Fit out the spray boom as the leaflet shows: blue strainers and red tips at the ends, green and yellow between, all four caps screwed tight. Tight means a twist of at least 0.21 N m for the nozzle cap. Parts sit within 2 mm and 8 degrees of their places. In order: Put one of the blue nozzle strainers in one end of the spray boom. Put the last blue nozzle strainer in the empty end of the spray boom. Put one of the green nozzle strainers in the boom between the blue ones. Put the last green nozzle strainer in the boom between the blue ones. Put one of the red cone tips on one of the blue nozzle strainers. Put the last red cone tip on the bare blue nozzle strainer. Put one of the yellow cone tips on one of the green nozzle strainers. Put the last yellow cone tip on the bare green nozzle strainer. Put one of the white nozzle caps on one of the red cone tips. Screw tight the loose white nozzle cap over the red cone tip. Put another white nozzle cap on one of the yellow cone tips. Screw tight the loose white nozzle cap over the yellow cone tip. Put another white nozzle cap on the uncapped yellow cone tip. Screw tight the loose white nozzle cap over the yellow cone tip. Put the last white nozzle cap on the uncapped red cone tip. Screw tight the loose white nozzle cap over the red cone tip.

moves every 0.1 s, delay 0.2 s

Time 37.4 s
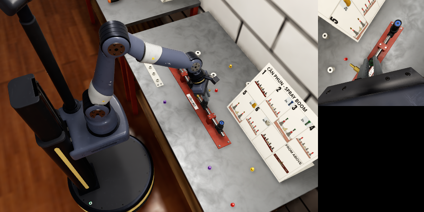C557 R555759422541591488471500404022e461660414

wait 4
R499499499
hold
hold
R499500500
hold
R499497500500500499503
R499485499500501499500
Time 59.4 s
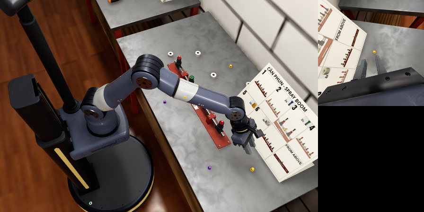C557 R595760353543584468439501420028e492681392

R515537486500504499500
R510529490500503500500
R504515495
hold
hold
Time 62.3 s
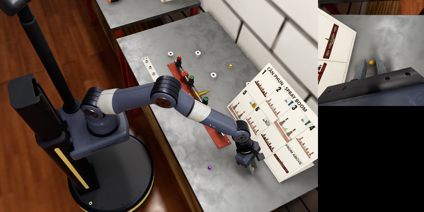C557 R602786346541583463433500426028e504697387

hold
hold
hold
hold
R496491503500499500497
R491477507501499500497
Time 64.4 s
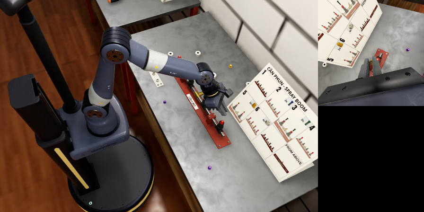C557 R566746400551583479462500408011e460660409

R475506547501494501500
R479514539501495501500
R487522523
R494521510500498500500
R499511503
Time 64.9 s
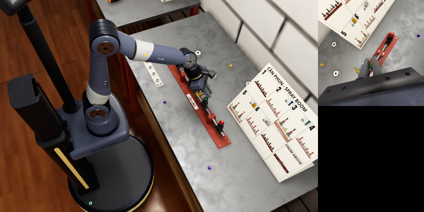C557 R555751422553584484470500404011e453658413

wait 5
R500500499
hold
R500500499
hold
hold
R500501500
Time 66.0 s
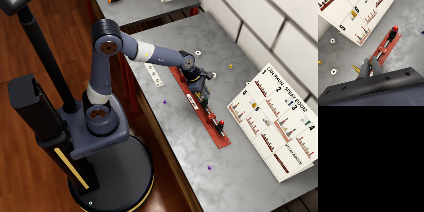C557 R555754422553583485472500404011e455658414

hold
R500502500
R500503499
R499504499
R499505500
R500505500
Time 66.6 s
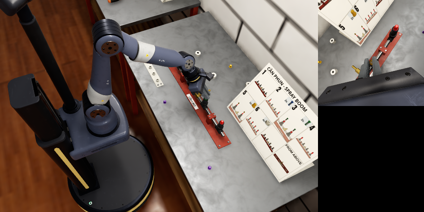C557 R555756422553584484472500404011e456659414

R500506500
hold
hold
R499501499501500500515
hold
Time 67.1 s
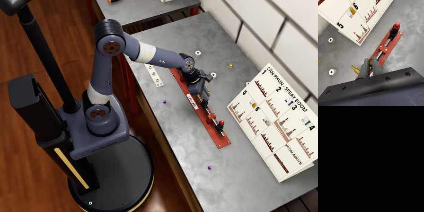C557 R555758423553583485472500404012e457659414

hold
hold
hold
R500499500
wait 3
R504490506500500500505
R509482516500499500500
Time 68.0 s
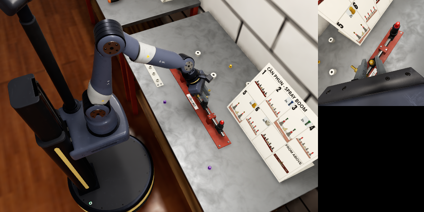C557 R555758423553584485472501404026e457659414

R516487530500496500497
R522498541500494500500
R526505547499493499500
R526507548500493499500
R525508547500492499500
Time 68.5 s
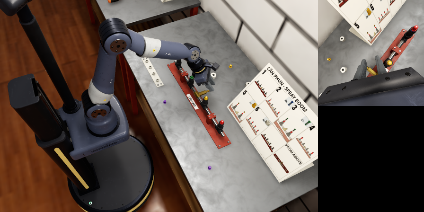C557 R564754440554583488479500402028e464662420

R525508546500491499500
R525509546501491499500
R525509546501491499500
R525509546500491499500
R526510547500491499500
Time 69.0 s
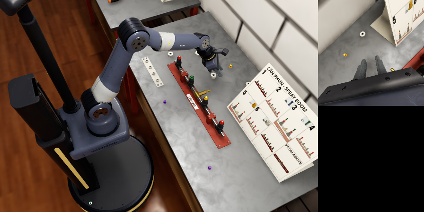C557 R578759465556583497494500400028e477672432

R526512544501491499500
R526514543501492499500
R527519539501493498500
R527523535501493499500
R523525522500495499500
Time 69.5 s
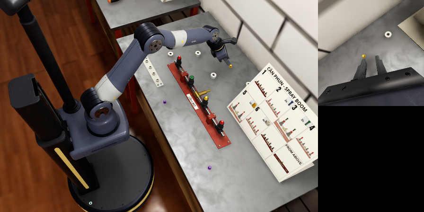C557 R593767490557582505509500400028e491689445

R516523511
R508513503501499499500
R503504499
R500499498
hold
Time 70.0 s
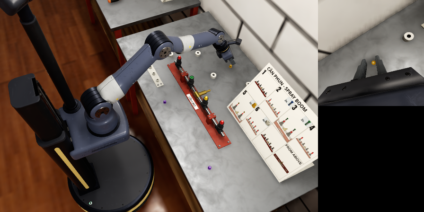C557 R600777496557582509514500401028e497701449

R499501499
R499510498
R499519498
R500520498
R500514499
